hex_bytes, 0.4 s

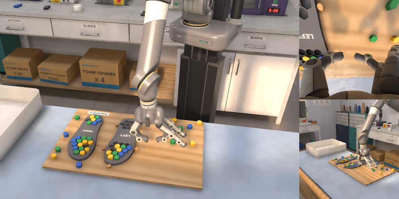R 21 805 898, 10 100 -1, 99 -10 -13, 29, tips 0 -28 158, 30 122 160, 0 25 160, -30 124 157. Base. Camera 862, 1 56 83, 100 -1 0

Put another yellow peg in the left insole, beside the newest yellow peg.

923C888797F28097BCCFF800800800800800800800800800800800800800800800
